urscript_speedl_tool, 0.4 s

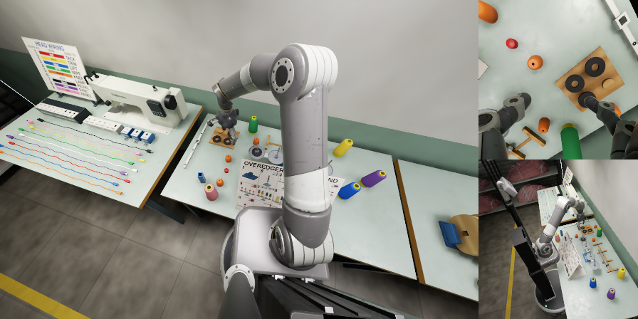R -61 694 579, 0 100 2, -50 -2 87, 88, tips 0 -57 176, 30 124 157, 0 55 178, -30 122 159. Base. Camera 1568, 0 86 51, 100 0 0

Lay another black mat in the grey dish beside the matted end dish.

speedl(in_tool([0.074, 0.197, 0.134, 0.00, 0.01, 0.07]), a=5)
rq_move(106)
set_thumb([0.000, 0.000, 0.000])
set_index([0.000, 0.000, 0.000])
set_middle([0.000, 0.000, 0.000])
set_ring([0.000, 0.000, 0.000])
set_base([0.000, 0.000, 0.000])
